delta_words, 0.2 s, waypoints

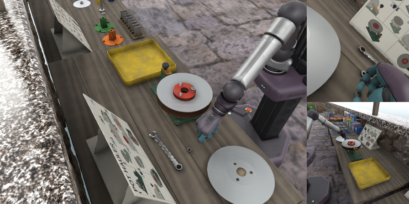R 226 865 593, 0 100 0, -81 0 -59, 5, tips 17 32 106, 18 60 108, 7 45 62, -10 43 56, -22 42 51. Base. Camera 1674, 1 73 68, 100 -1 0

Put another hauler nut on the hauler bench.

R down 32 ccw 1 close 5t500504497i502493496m500500500r500500500l500500500 B500500500
